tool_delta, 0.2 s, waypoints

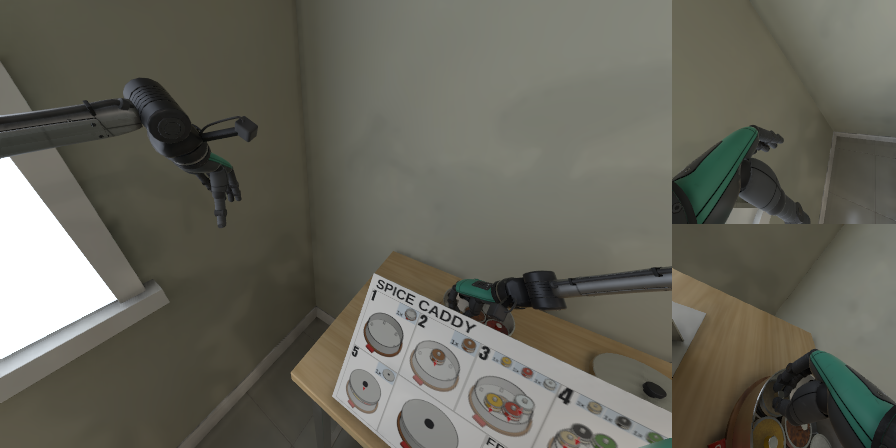R 336 526 392, -2 100 4, -47 -4 88, 5, tips 15 36 125, 24 55 125, 7 56 125, -10 41 60, -21 40 54. L -229 224 427, 0 100 0, 15 0 -99, 96, tips 15 12 123, 21 -106 124, 4 -106 125, -13 -107 122, -28 -104 102. Base. Camera 1461, 0 53 85, 100 0 0

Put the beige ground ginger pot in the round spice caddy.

R500500501500500500503t500498500i500502500m500502500r500500500l500500501 L500500500 B500500500
